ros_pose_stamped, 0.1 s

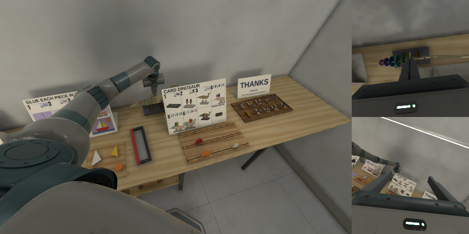R 396 -360 646, 50 86 -7, 85 -48 21, 128. L 714 508 150, 17 18 -97, 71 -70 -1, 2. Base. Head 27 49. Camera 124 35 776, 58 30 -76, 46 -89 0
right_pose: {position: {x: 0.3964, y: -0.3602, z: 0.6463}, orientation: {x: -0.592, y: -0.430, z: -0.623, w: 0.276}}
right_gripper: {position: 0.1280}
left_pose: {position: {x: 0.7140, y: 0.5080, z: 0.1501}, orientation: {x: -0.916, y: -0.381, z: -0.113, w: 0.050}}
left_gripper: {position: 0.0023}
base: {forward: 0.0000, left: 0.0000, turn_left: 0.000}
head: {pan: 0.478, tilt: 0.862}

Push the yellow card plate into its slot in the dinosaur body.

right_pose: {position: {x: 0.3963, y: -0.3601, z: 0.6463}, orientation: {x: -0.592, y: -0.430, z: -0.624, w: 0.275}}
left_pose: {position: {x: 0.7140, y: 0.5080, z: 0.1495}, orientation: {x: -0.916, y: -0.381, z: -0.113, w: 0.050}}
left_gripper: {position: 0.0003}
base: {forward: 0.0001, left: 0.0001, turn_left: 0.000}
